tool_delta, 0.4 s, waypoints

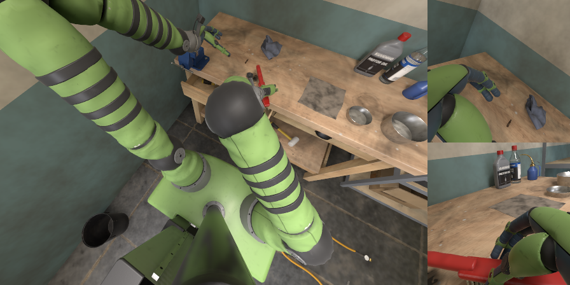R 268 628 552, 11 76 64, 98 -17 4, 35, tips 15 20 147, 22 69 144, 6 69 144. L 43 435 636, 82 53 20, 27 -5 -96, 118, tips 15 27 141, 23 -110 144, 6 -110 144. Camera 688, 0 93 36, 100 0 0

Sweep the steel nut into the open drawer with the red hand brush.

R503456492500500500485t502531498i499479493m500486494 L500500500500500500500
